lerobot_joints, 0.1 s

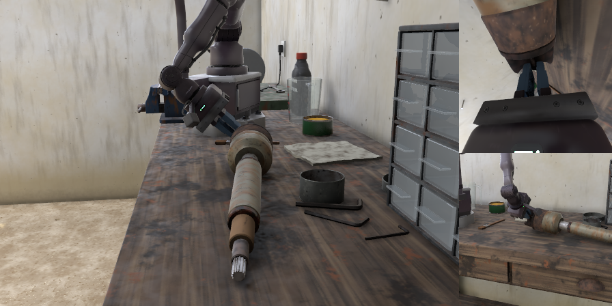R joints 55 65 -36 95 80 85 -63, 188 -363 964, 68 34 -65, -63 -20 -75, 9. Camera 626 -1290 1169, -42 87 -25, 90 43 -2
{"j1.pos": 54.6, "j2.pos": 64.7, "j3.pos": -36.0, "j4.pos": 95.2, "j5.pos": 80.3, "j6.pos": 84.7, "j7.pos": -63.4, "grip.pos": 10}

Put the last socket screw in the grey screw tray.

{"j1.pos": 54.7, "j2.pos": 64.1, "j3.pos": -36.3, "j4.pos": 96.3, "j5.pos": 79.8, "j6.pos": 84.8, "j7.pos": -64.1, "grip.pos": 0}
